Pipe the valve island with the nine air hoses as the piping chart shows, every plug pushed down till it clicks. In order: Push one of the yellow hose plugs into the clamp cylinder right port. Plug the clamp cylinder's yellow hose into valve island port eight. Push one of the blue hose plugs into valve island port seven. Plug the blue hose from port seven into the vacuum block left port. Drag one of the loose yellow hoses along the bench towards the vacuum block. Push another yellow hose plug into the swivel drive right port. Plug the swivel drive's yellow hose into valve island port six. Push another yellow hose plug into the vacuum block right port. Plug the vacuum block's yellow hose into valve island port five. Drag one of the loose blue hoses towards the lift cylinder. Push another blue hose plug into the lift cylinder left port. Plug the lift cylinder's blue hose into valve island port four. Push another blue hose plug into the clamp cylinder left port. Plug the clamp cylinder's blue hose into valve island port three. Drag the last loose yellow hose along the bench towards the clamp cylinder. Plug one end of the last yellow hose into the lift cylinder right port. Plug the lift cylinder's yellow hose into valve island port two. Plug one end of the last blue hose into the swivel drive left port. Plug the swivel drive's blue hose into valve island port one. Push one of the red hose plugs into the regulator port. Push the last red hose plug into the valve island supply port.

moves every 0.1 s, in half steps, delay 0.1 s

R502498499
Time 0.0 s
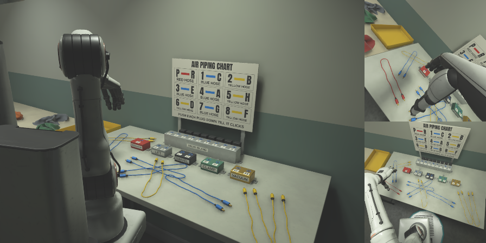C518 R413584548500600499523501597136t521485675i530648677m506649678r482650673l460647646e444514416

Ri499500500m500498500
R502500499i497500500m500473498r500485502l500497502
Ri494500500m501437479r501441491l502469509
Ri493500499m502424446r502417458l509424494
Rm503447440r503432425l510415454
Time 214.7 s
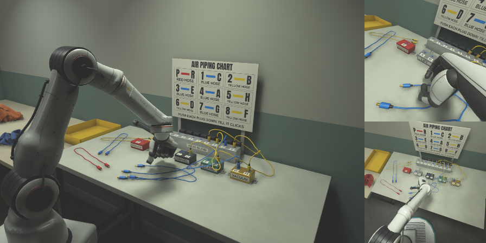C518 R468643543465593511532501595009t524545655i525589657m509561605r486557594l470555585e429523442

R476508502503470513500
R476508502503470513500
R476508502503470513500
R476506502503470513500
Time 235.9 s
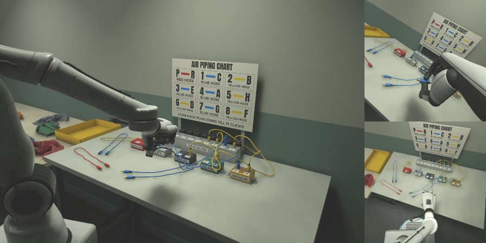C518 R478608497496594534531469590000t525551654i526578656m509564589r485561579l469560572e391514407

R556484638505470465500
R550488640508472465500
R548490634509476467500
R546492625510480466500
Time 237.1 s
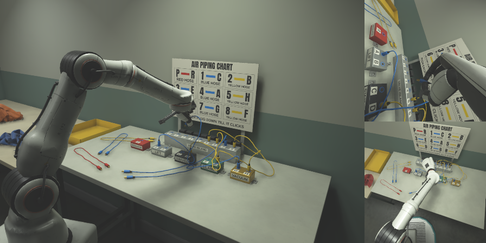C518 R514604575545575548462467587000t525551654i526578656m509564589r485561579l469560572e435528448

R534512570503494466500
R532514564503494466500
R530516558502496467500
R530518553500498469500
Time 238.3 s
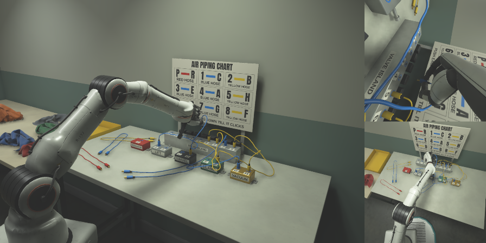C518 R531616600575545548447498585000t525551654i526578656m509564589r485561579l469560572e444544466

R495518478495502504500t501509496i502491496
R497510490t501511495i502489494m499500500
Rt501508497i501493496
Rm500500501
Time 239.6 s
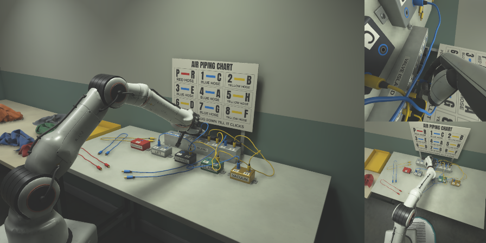C518 R530625594574548547448496585000t525551655i526578657m509564589r485561579l469560572e444544465

R497512497
R497512497
R499510498
R499508498
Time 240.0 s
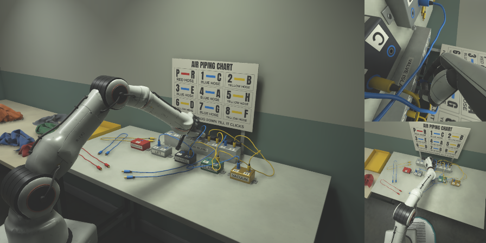C518 R530628594574548548448496585000t524551655i526578657m509564589r485561579l469560572e445545465

Rt502510496i502491495
Rt502511495i502489494
Rt502513494i502488493
Rt502515493i502487492
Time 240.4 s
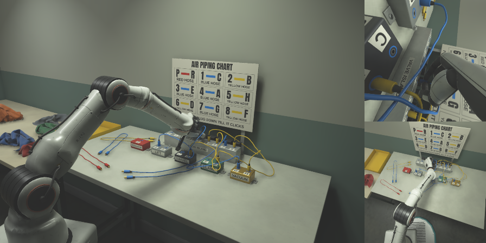C518 R530629594574548548448496585000t524551655i526578657m509564589r485561579l469560572e445545465

Rt503516493i503485492
Rt503517492
hold
R499500498i503485491
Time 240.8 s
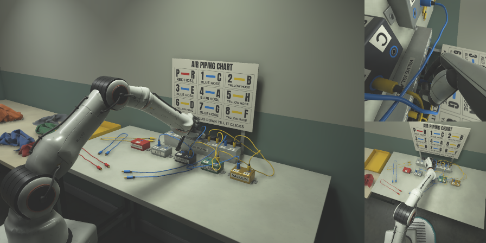C518 R530629594574548548448496585000t524551655i526578657m509564589r485561579l469560572e445546466

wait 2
R499506498
R500510500
R500516500
R499518498
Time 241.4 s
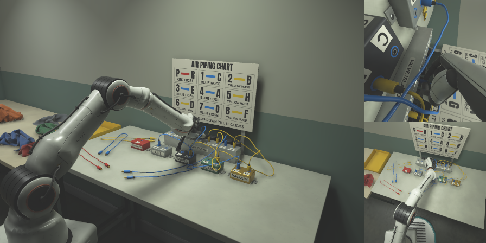C518 R531630594574548548448496585000t523551655i526578656m509564589r485561579l469560572e446546466

R497518497
hold
R496516495
hold
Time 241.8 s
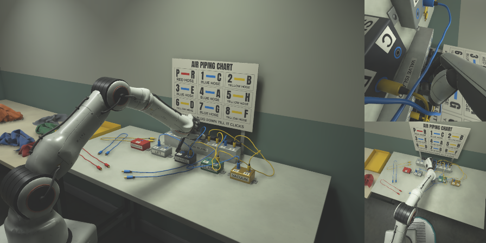C518 R530631594574548548448496585000t523551654i526578656m509564589r485561579l469560572e446546466

R495514494
hold
R495516494
R496518495
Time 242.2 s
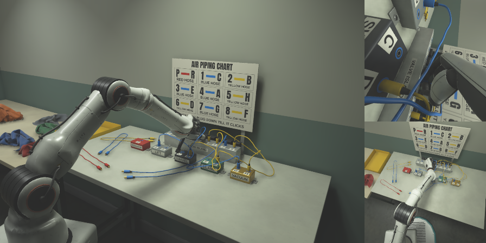C518 R530631594574547548448495585000t523551655i526579657m509564589r485561579l469560572e446546466

hold
hold
R497508497t504513494i502488493
R497500500t502504498i501496498
R497498500t500499500i500501500
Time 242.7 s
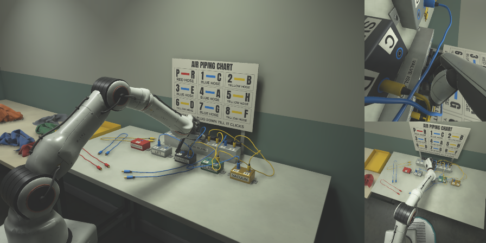C518 R530631594574548548448495585000t522551654i526579657m509564589r485561579l469560572e446546466

Rt500499500
R497498497t500499500i500502500
R495496497t500498500i499503500
R489488493t501494500i499507500m500499503r500499502l500499502
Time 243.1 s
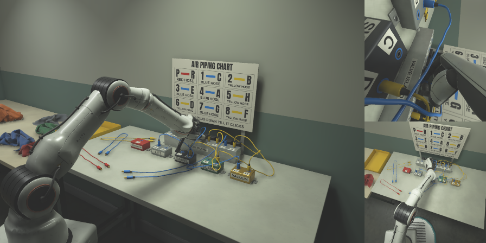C518 R530631594574548548448496585002t522549655i526580657m509564589r485561579l469560572e445546466

R483480488t501494500i499508500m500499508
R476470483t501497500m500499508r500497509l501497507
R472462482t501500500m500500509r500498505l502496506
R473458483t501501500m500499508r500498509l501498507
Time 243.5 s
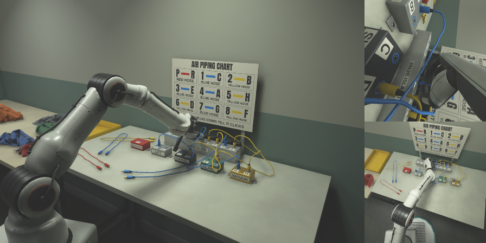C518 R526627591574548548448496585011t523544655i525589657m509563597r486558585l469557577e442540462

R480462485m500500503r500499507l501499505
R491478492m500500503l500501504
R497490497m500500503r500500503l501500503
hold
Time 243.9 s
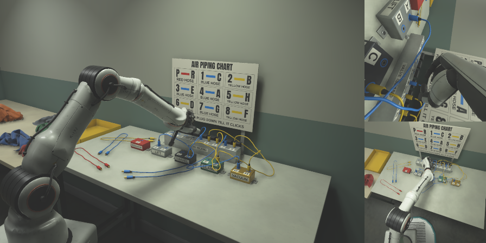C518 R523620589574548548448496585010t524545655i525589657m509562602r486557593l469555583e439537460

hold
R490490488502500506500
R480484475503500513500
R463484455505498522500
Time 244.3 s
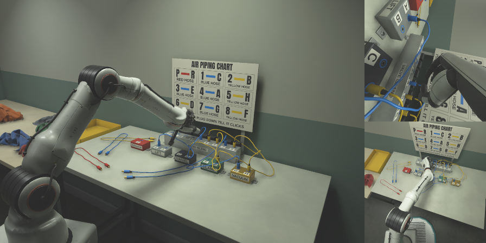C518 R522620588573549548448494585009t524545655i525589657m509562605r486557594l470555585e439536459

R446492438504498533500
R432496421501498543500
R425498412498498551500
R422504409496498555500
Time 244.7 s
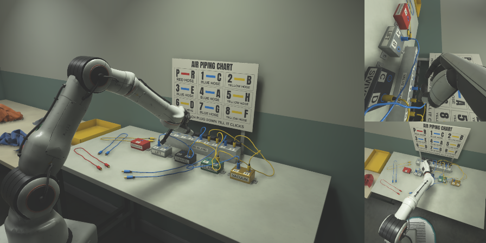C518 R511618576560562550450480584009t524545655i525589657m509562605r486557594l470555585e434528449

R424510407493498558500
R424514410487500557500
R424516410482500556500
R422520411477502557500
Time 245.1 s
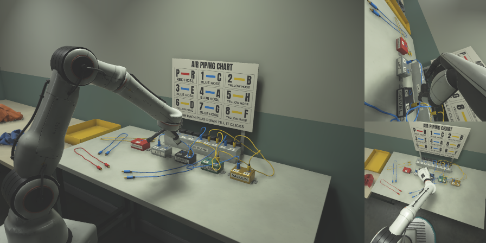C518 R493621557531582548460465585009t524545655i525589657m509562605r486557594l470555585e428521438

R423524413473502558500
R426528416467502558500
R425532414462504557500
R427534418459504554500
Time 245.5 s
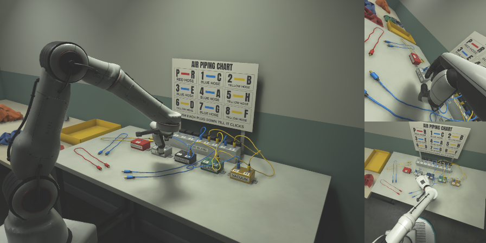C518 R474626537494594532477467592009t524545655i525589657m509562605r486557594l470555585e425518432

R433538425457504548500
R447540442461504540500
R461540459469502531500
R479546478477500522500
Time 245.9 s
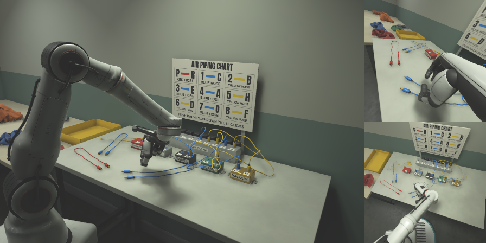C518 R459634521462592506489488599010t524545655i525589657m509562605r486557594l470555585e427519432

R494550492486498514500
R499540498492498509500
R499524498495500504500
R499508498
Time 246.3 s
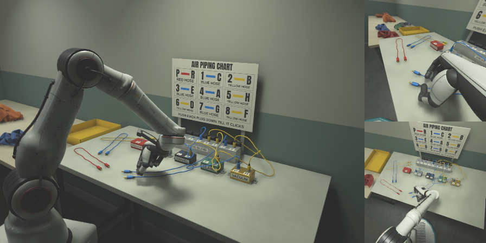C518 R455644517450586495489500599009t524545655i525589657m509562605r486557594l470555585e435524439

hold
hold
hold
hold
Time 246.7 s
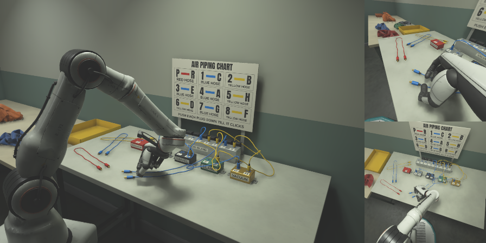C518 R455645517450587495489500599009t524545655i525589657m509562605r486557594l470555585e435524439

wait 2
R485510497500496500500
R471522496500492500500
R465526495500492500500
R472522494
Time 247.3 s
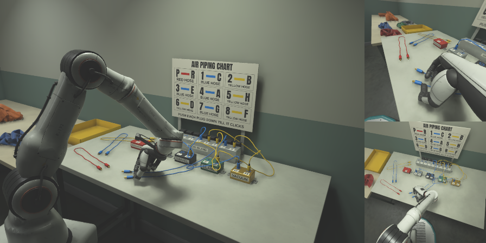C518 R451648517451587492485500599009t524545655i525589657m509562605r486557594l470555585e435524440

R478516495
R483510496
R490506498
R497506500
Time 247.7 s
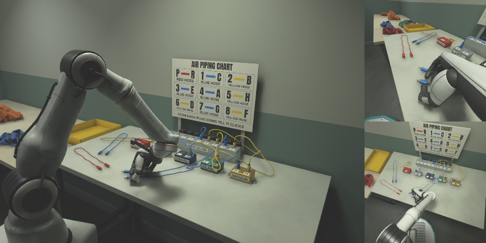C518 R447651516451587492485500599009t524545655i525589657m509562605r486557594l470555585e434524441

R500506500
R502508499
R499508498
hold
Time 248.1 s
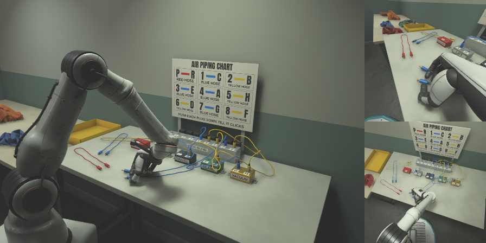C518 R447652516451587493485500599009t525545654i525589656m509562605r486557594l470555585e435525441

hold
Rt499504501i500496501
hold
Ri500496500
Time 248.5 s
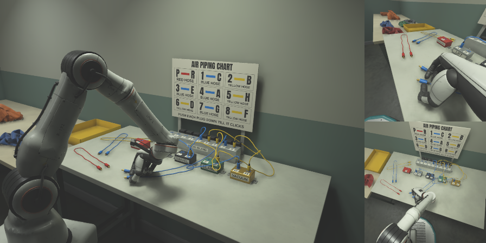C518 R447652516451587493485500599006t526546654i525586656m509562605r486557594l470555585e435525441

Rt498503500i500496500
Ri500496500
Rt498503500i500496500
Rt498503501i500496501
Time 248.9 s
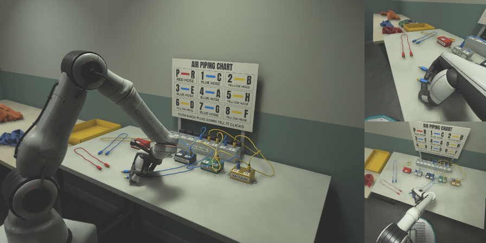C518 R447652516451587492485500599001t526550654i526582656m509562605r486557594l470555585e435525441

Rt499501499i500498499
Rt499507496i501493496m500500497r500500496l500501497
Rt500513494i502488493m500499495l501500496
Rt501514494i503487493r500500496l501501496
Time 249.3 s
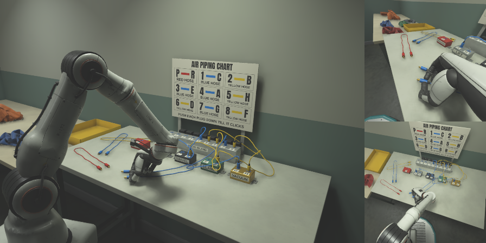C518 R447653516451587492485500599000t526551653i526579655m509562602r486557591l470556582e435525441

R499504498t501514495i503487494m500500495r500500496l501501496
Rm500500495r500500496
Rt500514494m500500496r500501496l501501497
Rm500500496r500501496l500501497
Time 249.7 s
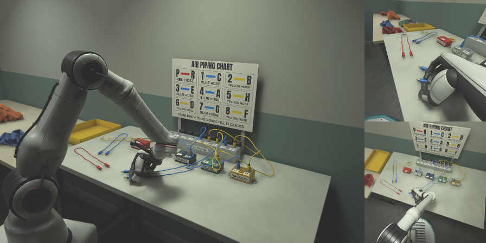C518 R447652516451587492485500599000t526551653i528579655m509561597r486557587l470557578e435525441

Rm500500496r500501496l500501497
R497498500m500500496r500501496l500501497
R496488498502500499500m500501497r500501497l500501497
R502474499505500496500
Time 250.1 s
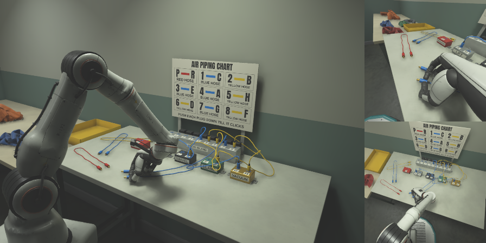C518 R447652516451587492485500599000t525552654i528579656m509562591r486558581l469559574e434524441

R507460499511502491500t501511495i500490495m500502498r499502498l500501498
R524460504519504485500t501506498i499495498m500502497r499502498
R546468509526504478500
R568474517533504471500m500501499r500502499
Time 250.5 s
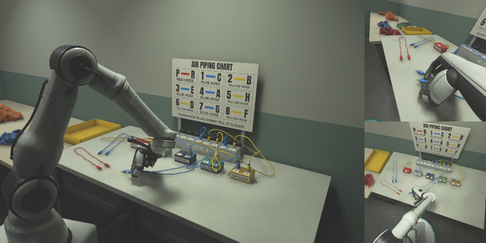C518 R451645517459591503486491599000t525551654i527579656m509564589r486560579l469560572e430521436

R586474523538506458500t501508496i501493496
R596472525538506448500t501509496i501492496m500500501
R598472528534506444500t502511495i502490495l500500501
R598474531527506442500t502513494i502489494
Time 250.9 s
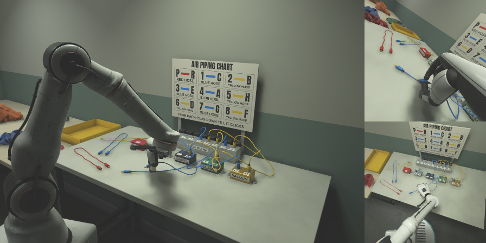C518 R472640524490595529483470594000t525551654i526579656m509564589r486562579l469560572e428519431

R602474533520506439500t502514493i502487493
R602474536515506436500t502515493l501500500
R600476537510504437500t502516493i503485493
R601476538503504438500
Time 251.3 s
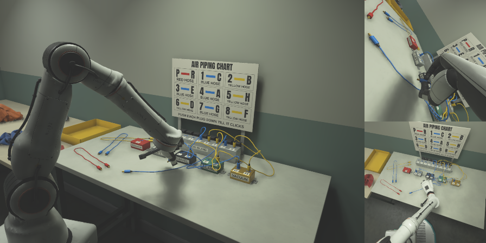C518 R496634532532585541472467590000t526552654i526579656m509564589r486562579l469560572e427519431

R604476539499506439500
R601476538496506441500
R600478537493504444500
R589480536491504451500
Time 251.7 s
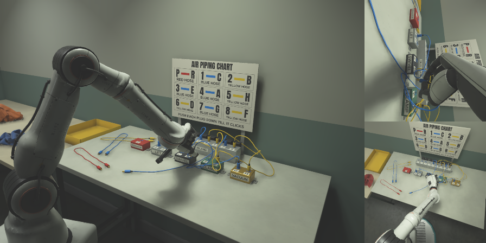C518 R521628540566565538463483592000t526552655i527579657m509564589r486562579l469560572e431521436

R571484530491504461500
R548490520493504472500
R526504510496502485500
R508512504498500494500
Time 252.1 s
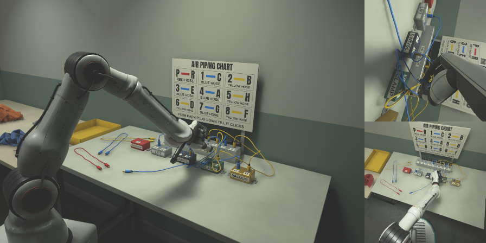C518 R536626546581549532463499593000t526552655i527579657m509564589r486562579l469560572e436525442

R501512502499500498500t502514493i502487493
R498506501t502510495i501491495m500500499
R497504500t501507497i500494497
hold
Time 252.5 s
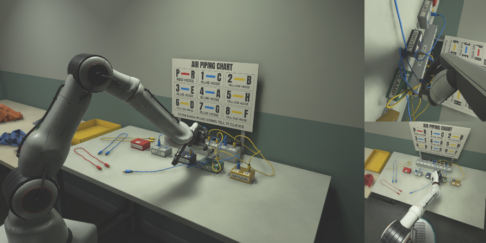C518 R537628546581549532463500593000t526552655i527579657m509564588r486562579l469560572e438527443

hold
Rm500500501
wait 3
R500510497
R502522496498500501500
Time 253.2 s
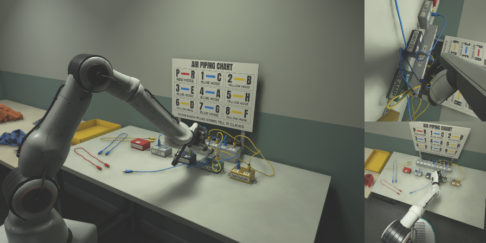C518 R537629546581548532463500593000t526551655i526579657m509564589r486562579l469560572e439527444

R500524497t501508496i501492496
R499516498i501493496
R499514498t501507497
R499514498
